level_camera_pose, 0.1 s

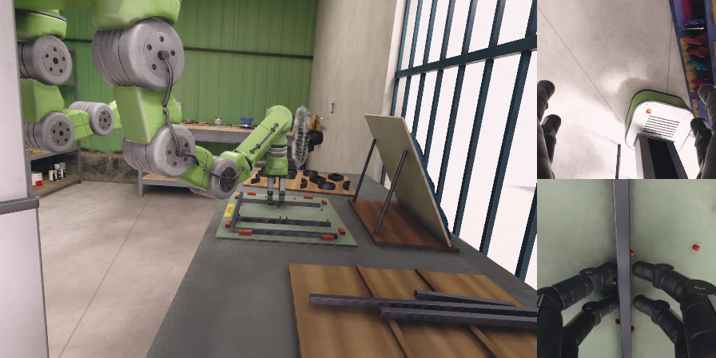R 43 290 1050, 4 99 16, 0 -16 99, 14, tips 18 -16 146, 18 13 146, -18 14 146, -18 -16 146. L -458 235 1295, 0 100 0, 93 0 -36, 126, tips 18 74 147, 18 -74 147, -18 -74 147, -18 74 147. Base. Camera 314, 1 21 98, 100 -7 0
R511573512504599516500484599014t500500500i500500500m500500500r500500500 L385559574500600500593500464126t500500500i500500500m500500500r500500500 B500500500

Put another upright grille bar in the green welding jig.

R511570512504599516500484599015
